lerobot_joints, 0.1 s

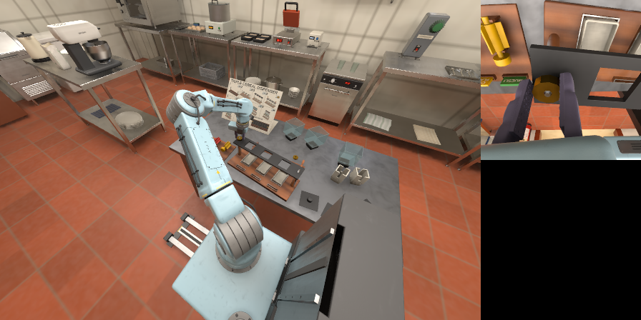R joints 25 61 -61 95 40 73 134, 332 -483 160, 0 -1 -100, -98 -19 0, 31. Torso joints 534. Base. Camera -20 117 778, 34 -55 -76, -85 -52 0
{"j1.pos": 25.2, "j2.pos": 61.2, "j3.pos": -61.2, "j4.pos": 94.7, "j5.pos": 39.8, "j6.pos": 73.0, "j7.pos": 133.7, "grip.pos": 43, "t1.pos": 533.8, "forward.pos": 0.0, "left.pos": 0.0, "turn_left.pos": 0.0}

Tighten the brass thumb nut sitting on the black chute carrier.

{"j1.pos": 24.8, "j2.pos": 61.3, "j3.pos": -61.4, "j4.pos": 94.9, "j5.pos": 39.5, "j6.pos": 73.6, "j7.pos": 134.6, "grip.pos": 2, "t1.pos": 533.9, "forward.pos": 0.1, "left.pos": 0.0, "turn_left.pos": 0.0}
